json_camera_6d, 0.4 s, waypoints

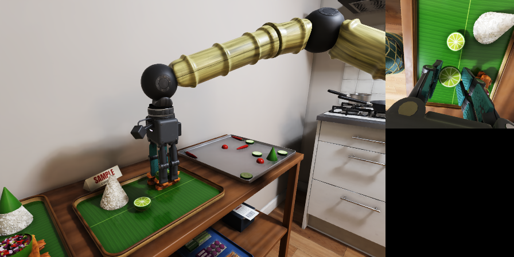R -77 113 568, 1 97 26, -56 -21 80, 40. Camera 1195, 0 -97 -26
{"arm": {"position": [-0.077, 0.113, 0.568], "rotation": [-0.829, 0.153, -0.539, -0.560, -0.212, 0.801], "gripper": 0.040}}

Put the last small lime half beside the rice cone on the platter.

{"arm": {"position": [-0.155, 0.143, 0.505], "rotation": [-0.834, 0.152, -0.531, -0.552, -0.221, 0.804], "gripper": 0.038}}
